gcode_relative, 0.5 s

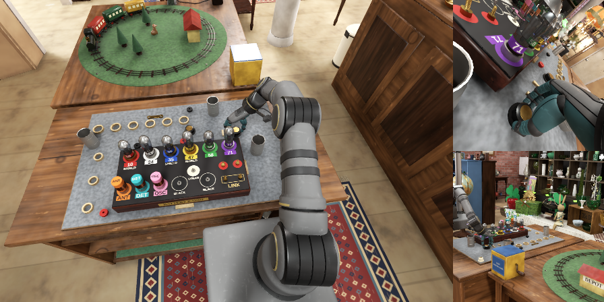R 563 27 31, 0 0 -100, 1 100 0, 33, tips 13 14 105, 17 60 106, 3 59 106. Base. Head -9 56. Camera 10 148 724, 55 -8 -83, -15 -99 0

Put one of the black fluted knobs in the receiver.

G91 G1 X-0.7 Y0.2 Z81.5 A0.0 B0.0 C0.5 S16.4
M100 (thumb) 0.9 9.0 -1.8
M100 (index) 0.1 -2.6 -1.6
M100 (middle) -0.1 -3.2 -1.1
